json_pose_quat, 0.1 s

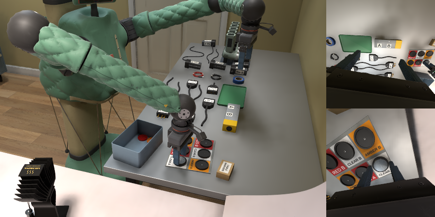R 740 -423 30, 0 0 -100, -2 -100 0, 47. L 832 -14 268, 0 0 -100, 0 -100 0, 110. Camera 1072 -1183 744, -40 75 -52, 88 47 0
{"right": {"position": [0.740, -0.423, 0.030], "rotation": [0.002, 1.000, -0.012, -0.001], "gripper": 0.047}, "left": {"position": [0.832, -0.014, 0.268], "rotation": [0.001, -1.000, 0.000, 0.001], "gripper": 0.110}}

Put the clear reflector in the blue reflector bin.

{"right": {"position": [0.739, -0.422, 0.024], "rotation": [0.002, 1.000, -0.012, 0.000]}, "left": {"position": [0.831, -0.013, 0.268]}}
